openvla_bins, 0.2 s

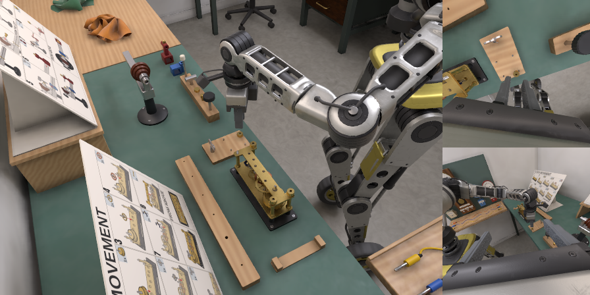R 81 -463 888, 11 92 -38, -99 11 -3, 110. L 48 -72 902, 6 68 73, 15 -73 67, 24. Base. Camera 1536, -6 -68 -73

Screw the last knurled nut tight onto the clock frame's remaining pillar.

128 128 128 128 128 128 255 128 129 129 128 128 128 55 128 128 128
